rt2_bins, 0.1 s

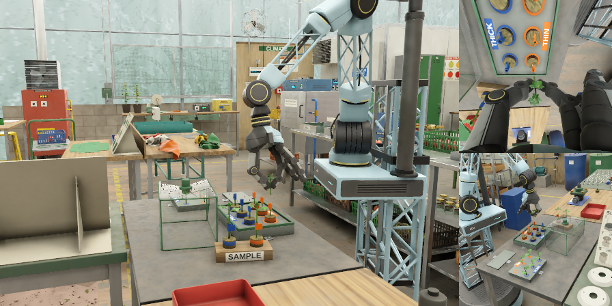R 409 309 158, -14 16 -98, -95 -29 9, 0, tips 0 -13 176, 30 105 172, 0 9 178, -30 100 174. Base. Camera 549 1517 451, -1 -99 -16, -100 1 -1

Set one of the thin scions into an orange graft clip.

0 128 127 123 128 128 128 255 128 128 128 128 128 128 128 128 128 128 128 128 128 128 128
